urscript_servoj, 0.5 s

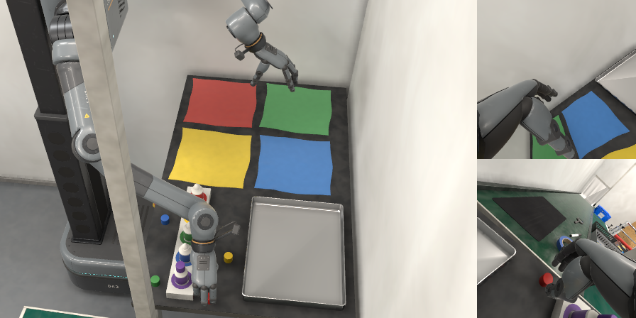R joints 10 48 -27 60 14 -61 102, 470 -627 52, 1 0 -100, 8 -100 0, 36, tips 16 21 123, 26 73 125, 6 73 124, -13 41 67. L joints 78 29 -68 80 -132 77 -111, 602 -75 344, 0 0 -100, -100 0 0, 96, tips 17 13 122, 29 -106 123, 6 -107 125, -18 -107 121. Torso joints 843. Base. Camera 587 -1446 1492, -4 68 -74, 100 9 2
servoj([0.1663, 0.8418, -0.4676, 1.0456, 0.2497, -1.0660, 1.7880]) # right
rq_move(159) # right
set_thumb([0.016, 0.021, 0.123]) # right
set_index([0.026, 0.073, 0.125]) # right
set_middle([0.006, 0.073, 0.124]) # right
set_ring([-0.013, 0.041, 0.067]) # right
servoj([1.3696, 0.5023, -1.1807, 1.4047, -2.3032, 1.3450, -1.9366]) # left
rq_move(0) # left
set_thumb([0.017, 0.013, 0.122]) # left
set_index([0.029, -0.106, 0.123]) # left
set_middle([0.006, -0.107, 0.125]) # left
set_ring([-0.018, -0.107, 0.121]) # left
set_torso([0.843])
set_base([0.000, 0.000, 0.0000])

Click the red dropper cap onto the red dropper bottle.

servoj([0.1814, 0.8252, -0.4784, 1.0122, 0.2412, -1.0498, 1.7926]) # right
rq_move(158) # right
set_index([0.026, 0.074, 0.125]) # right
servoj([1.3695, 0.5020, -1.1805, 1.4034, -2.3028, 1.3446, -1.9375]) # left
